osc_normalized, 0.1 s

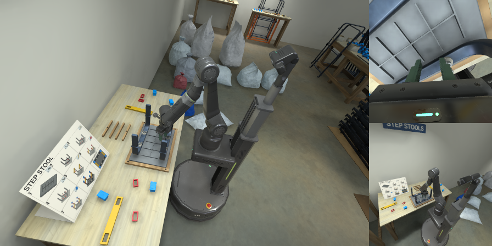R 391 61 77, -1 0 -100, -47 -88 0, 40. Base. Camera 296 918 1047, -2 -73 -68, -98 -12 16

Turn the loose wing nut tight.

[-0.031, -0.050, -0.001, 0.000, 0.004, 0.060, 0.28, 0.000, 0.000, 0.000]
